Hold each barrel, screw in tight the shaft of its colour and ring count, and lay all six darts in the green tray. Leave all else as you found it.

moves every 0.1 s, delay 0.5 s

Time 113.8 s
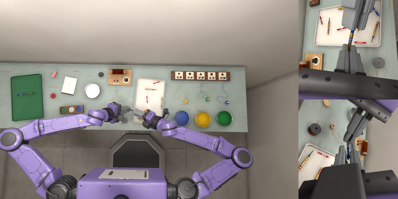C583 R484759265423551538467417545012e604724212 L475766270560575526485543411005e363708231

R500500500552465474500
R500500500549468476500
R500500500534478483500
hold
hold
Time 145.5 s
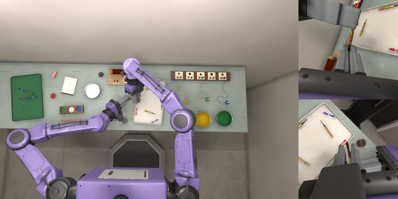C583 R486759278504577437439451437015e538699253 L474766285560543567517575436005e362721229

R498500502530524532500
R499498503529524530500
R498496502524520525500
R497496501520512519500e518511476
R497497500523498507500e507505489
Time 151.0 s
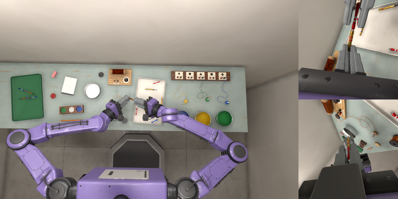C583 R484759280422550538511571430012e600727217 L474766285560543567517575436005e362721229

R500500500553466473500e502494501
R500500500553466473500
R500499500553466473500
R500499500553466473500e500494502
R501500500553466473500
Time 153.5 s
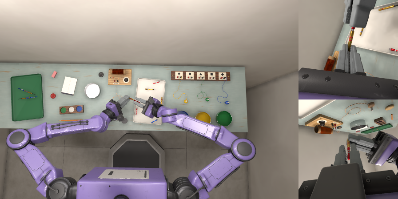C583 R484759280422550538456499410012e599708223 L474766285560543567517575436005e362721229

R500500500447534527500
R500500500447534527500e501514496
R500500500447534526500
R500500500447534526500
R500500500447534526500
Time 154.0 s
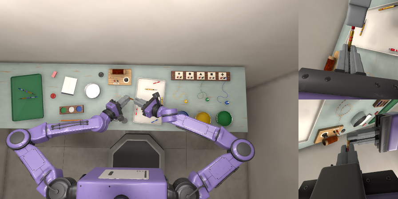C583 R484759280422550538438449441004e600712222 L474766285560543567517575436005e363721229

R500500500447534526500
R500500500447534526500e500510497
R500500500447535526500
R500500500447535526500
R500500500447534526500
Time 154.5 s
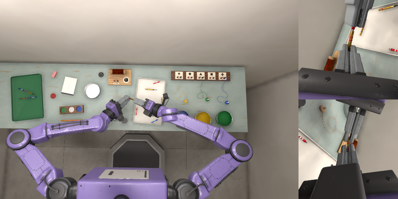C583 R484759280422550537464415538004e600717220 L474766285560543567517575436005e362721229

R500500500447534526500
R500500500447534526500e501508497
R500500500448534526500
R500500500448534527500
R500499500447534527500
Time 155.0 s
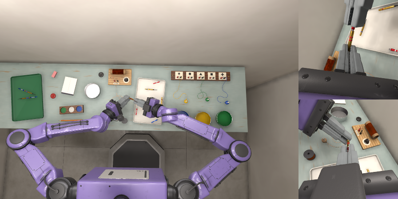C583 R484759280422550538530478593004e600721219 L474766285560543567517575436005e362721229

R500500500447534527500e500507497
R500500500447534526500
R500500500447534526500
R500500500447534526500e499507498
R500500500447535526500
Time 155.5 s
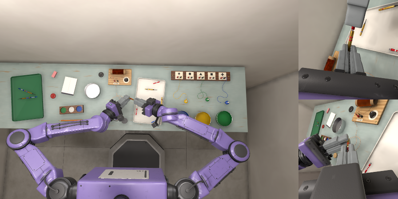C583 R484759280422550537562566543004e600724219 L474766285560543567517575436005e362721229

R500500500447535526500
R501499500451532525500e499507497
R501500500467522517500
R501500500485510508500
R500500500496503502500
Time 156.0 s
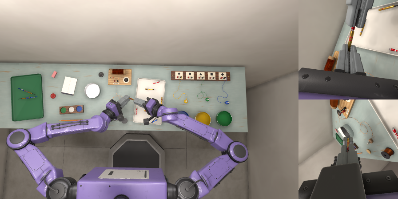C583 R484759280422550537524579444004e600726218 L474766285560543567517575436005e363721229

hold
hold
hold
R501500500520487490510
R501500500539475480508
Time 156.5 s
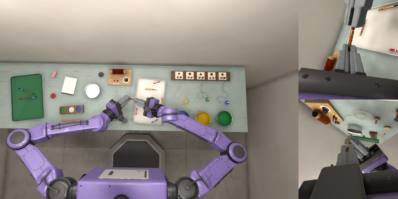C583 R484759280422550538480537409004e600729217 L475766285560543567517575436005e363721229

R500499500551467475500
R499499499552466474500e500495502
R500500499553466474500
R500500499553466473500
R500500500553466473500e500496502
R500500500553466473500
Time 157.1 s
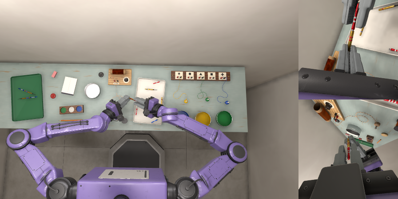C583 R484759280422550538497558418012e600728217 L474766285560543567517575436005e362721229

R500501500553466474500
R500500500553466474500
R500500500552466473500e501494502
R500499500553466473500
R500499500553466473500
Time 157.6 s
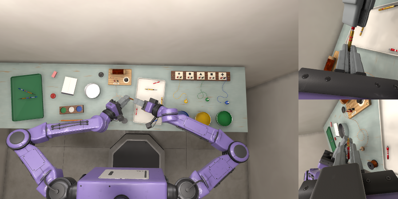C583 R484759280422550538555583504012e600725218 L474766285560543567517575436005e362721229

R500500500553466474500
R500500500553466473500e500494502
R500500500553466473500
R500500500553466473500
R500500500553466474500e500493502
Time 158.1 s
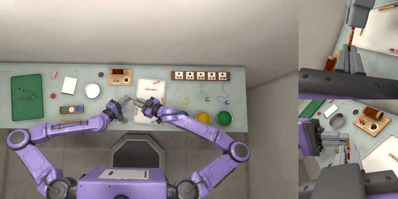C583 R484759280422550538551515585012e600722219 L474766285560543567517575436005e362721229

R500500500553466474500
R500500500553466474500
R501499500553466473500e501492501
R500499500553466473500
R500500500552466473500
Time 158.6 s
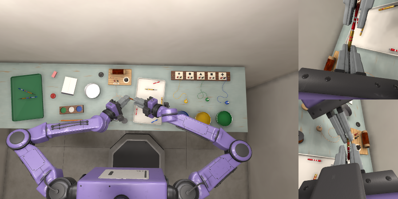C583 R484759280422550538489430570012e600719220 L474766285560543567517575436005e362721229

R500500500553466474500
R500500500553466474500e500489502
R500500499550468475500
R500500499533478483500
R500500500515490492500
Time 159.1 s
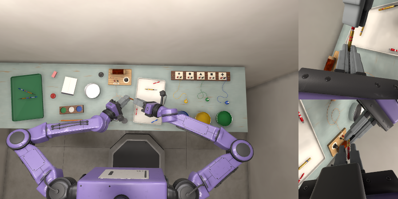C583 R484759280422550538440424476012e600715221 L474766285560543567517575436005e362721229

hold
hold
hold
R500500500481512510488
R500500500461525519500
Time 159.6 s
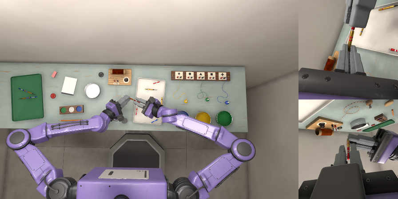C583 R484759280422550538454495411012e600709222 L474766285560543567517575436005e362721229

R500500500449533525500e502515496
R500500500447534526500
R500500500447534527500
R500500500447534526500
R500500500447534526500e502511496
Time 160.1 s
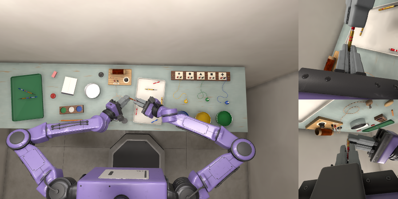C583 R484759280422550538449483416005e599709223 L474766285560543567517575436005e362721229

R500500500447534526500
R501500500447535526500
R501500500447534526500
R500500500447534526500e500510497
R500500500447534526500
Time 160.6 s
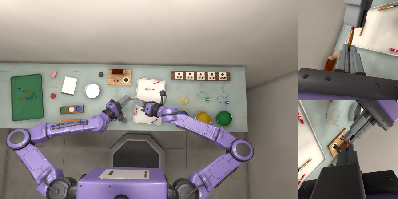C583 R484759280422550537445416498004e600715221 L474766285560543567517575436005e362721229

R500500500447534526500
R500500500447534526500
R500500500447534526500e500509497
R500500500447534526500
R500500499447534526500
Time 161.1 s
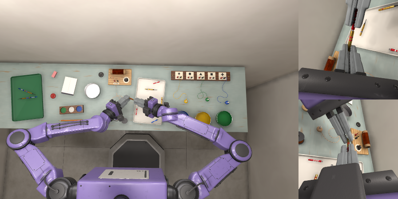C583 R484759280422550537503444583004e600719220 L475766285560543567517575436005e363721229

R501499499447534526500
R500500499447534526500
R500500500447534526500e500508497
R500500500447534526500
R500500500447535527500
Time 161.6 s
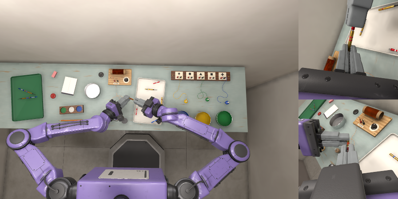C583 R484759280422550537557535574004e600723219 L474766285560543567517575436005e363721229

R501500500447535526500
R501499500447534526500e500507497
R500500500447534526500
R500500500451532525500
R501499500467522517500
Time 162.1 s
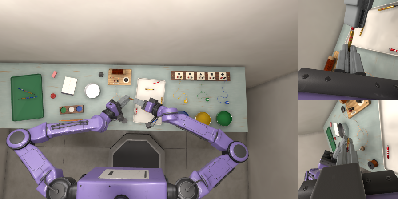C583 R484759280422550537551586492004e600726218 L475766285560543567517575436005e363721229

hold
R501500499496503502500
hold
R500500500
hold
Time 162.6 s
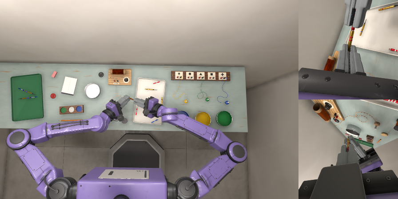C583 R484759280422550537491550414004e600728217 L474766285560543567517575436005e362721229

R500499500511493494510
R501500499529481485508e501497500
R500500499545471478500
R500500500552467475500
R500499500553466474500e500495502
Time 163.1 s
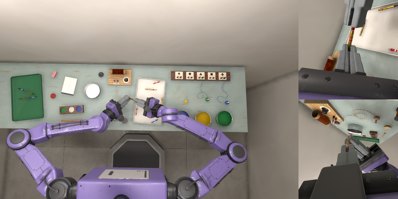C583 R484759280422550538479536409004e600729217 L475766285560543567517575436005e363721229

R500500500553466473500
R500500499553466473500
R500500500553466473500e500495502
R500500500553466473500
R500500500552466474500
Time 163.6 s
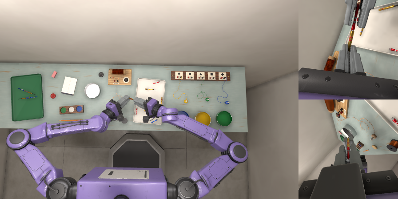C583 R484759280422549538524580445012e600727217 L474766285560543567517575436005e362721229

R500499500552466474500e500495502
R500500500553466473500
R500500500553466473500
R500500500553466473500
R500500500553466474500e500494502
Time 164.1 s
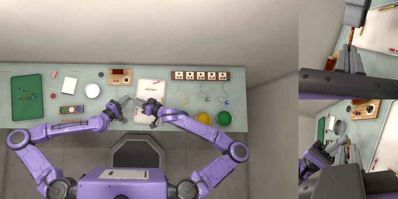C583 R484759280422550538562565544012e600725218 L474766285560543567517575436005e362721229

R500500500553466474500
R500500500553466473500
R500499500553466473500e500493502
R500500499553466473500
R500500499552466474500
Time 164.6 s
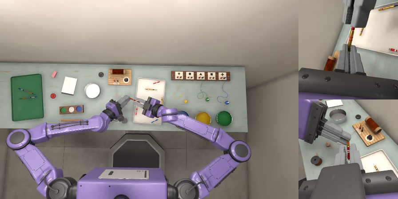C583 R484759280422550538530477593012e600721219 L474766285560543567517575436005e362721229

R500500500553466474500
R500500500553466474500e500492502
R500500500553466473500
R500500500553466473500
R500499500553466473500e499489503
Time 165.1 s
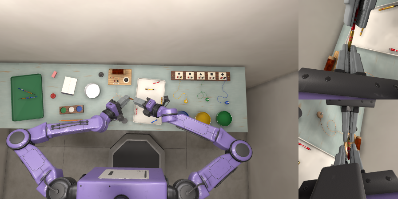C583 R484759280422550538463415537012e600718220 L474766285560543567517575436005e362721229

R500500500553466474500
R500500500542472479500
R500500500524484488500
hold
hold
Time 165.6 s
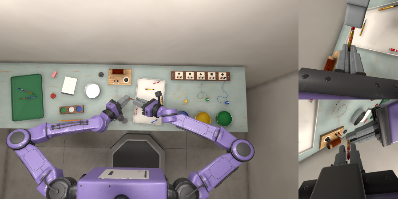C583 R484759280422550538437442448012e600713222 L474766285560543567517575436005e362721229

hold
R500500500480513510488
R500500500461525519500e501513497
R500500500449533525500
R501500500448534526500
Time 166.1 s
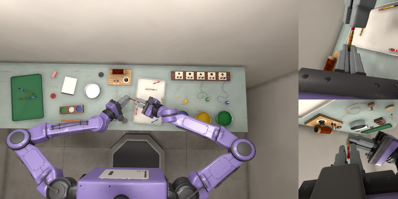C583 R484759280422550538456499410012e599709223 L474766285560543567517575436005e362721229

R501500500448534526500
R500500500447534527500
R500500500447534526500e500513497
R500500500447534526500
R500500500447534526500
